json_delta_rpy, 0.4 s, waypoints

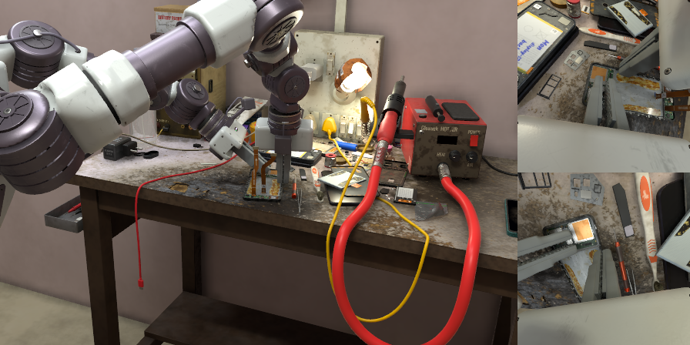R 609 -344 -1, 16 4 -99, 29 -96 1, 1. L 631 -305 9, 23 -73 -64, -96 -30 0, 7. Camera -457 -720 462, 86 35 -36, 38 -92 2

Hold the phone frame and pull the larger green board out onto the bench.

{"right": {"position": {"x": -0.3, "y": 0.1, "z": -13.0}, "rotation": {"roll": 0.2, "pitch": 0.4, "yaw": 0.1}, "grip": 0.00}, "left": {"position": {"x": 2.1, "y": 0.0, "z": 3.8}, "rotation": {"roll": 0.2, "pitch": 0.2, "yaw": 0.1}, "grip": 0.06}}
